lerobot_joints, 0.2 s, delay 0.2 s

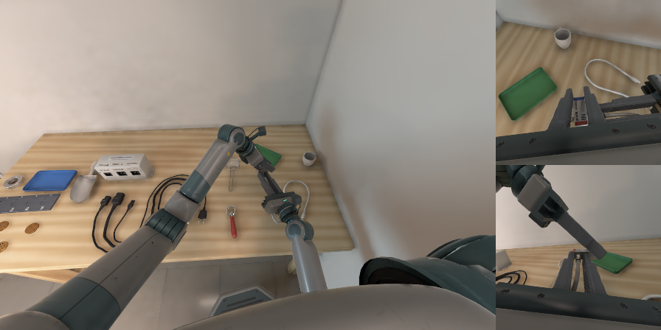R joints -20 -7 4 120 44 -22 151, 549 -187 133, 98 17 -8, 13 -93 -33, 19. L joints 40 -8 -44 80 -135 84 -26, 589 -228 132, 3 -59 -81, -98 -17 9, 24. Torso joints 877. Camera 129 -19 747, 62 -15 -77, -24 -97 0
{"right_j1.pos": -19.5, "right_j2.pos": -6.6, "right_j3.pos": 4.0, "right_j4.pos": 120.1, "right_j5.pos": 44.2, "right_j6.pos": -22.1, "right_j7.pos": 151.1, "right_grip.pos": 15, "left_j1.pos": 40.3, "left_j2.pos": -7.6, "left_j3.pos": -43.9, "left_j4.pos": 80.3, "left_j5.pos": -134.9, "left_j6.pos": 83.8, "left_j7.pos": -25.6, "left_grip.pos": 19, "t1.pos": 876.6}

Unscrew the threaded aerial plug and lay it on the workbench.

{"right_j1.pos": -19.7, "right_j2.pos": -5.4, "right_j3.pos": 2.7, "right_j4.pos": 120.1, "right_j5.pos": 41.1, "right_j6.pos": -20.7, "right_j7.pos": 147.8, "right_grip.pos": 0, "left_j1.pos": 40.3, "left_j2.pos": -7.6, "left_j3.pos": -43.9, "left_j4.pos": 80.3, "left_j5.pos": -134.8, "left_j6.pos": 83.8, "left_j7.pos": -25.6, "left_grip.pos": 0, "t1.pos": 877.4}
